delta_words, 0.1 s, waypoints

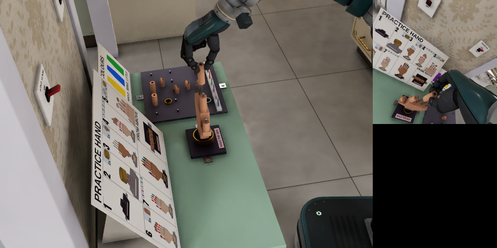R -2 630 861, -2 100 0, -100 -2 -1, 8, tips 14 35 124, 24 57 125, 6 58 125, -10 43 56, -22 42 51. Base. Camera 905, -4 69 72, 100 6 0

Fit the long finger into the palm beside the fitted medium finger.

R right 1 down 3 away 1 tipleft 2 close 8t502513495i499494497m500493497r501499500l501499500 B500500500
